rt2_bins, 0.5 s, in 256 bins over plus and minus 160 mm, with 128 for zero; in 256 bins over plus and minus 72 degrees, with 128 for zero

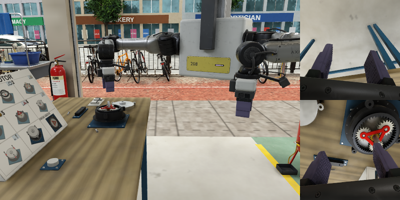R 331 -410 153, 0 0 -100, 59 80 0, 78. L 407 235 169, 0 0 -100, 100 9 0, 60. Base. Camera 1139 356 399, -81 -52 -27, -54 84 -1

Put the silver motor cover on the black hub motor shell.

0 128 128 128 128 128 128 44 128 128 128 128 128 128 93 128 128 101
